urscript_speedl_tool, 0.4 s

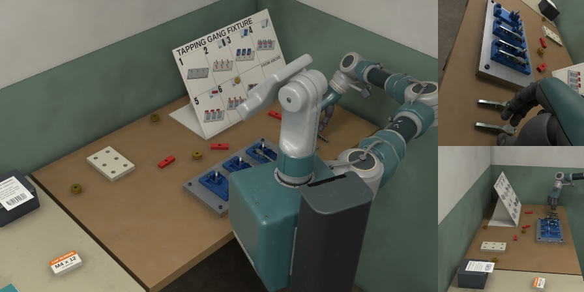R 297 1099 1465, -6 100 -1, -93 -6 -35, 16, tips 15 31 125, 23 63 126, 6 63 126, -10 41 66, -21 39 60. Base. Camera 1159, 0 62 78, 100 0 0

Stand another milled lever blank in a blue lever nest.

speedl(in_tool([-0.017, -0.069, 0.038, 0.00, 0.04, -0.74]), a=5)
rq_move(212)
set_thumb([0.000, 0.000, 0.000])
set_index([0.000, 0.000, 0.000])
set_middle([0.000, 0.000, 0.000])
set_ring([0.000, 0.000, 0.000])
set_little([0.000, 0.000, 0.000])
set_base([0.000, 0.000, 0.000])
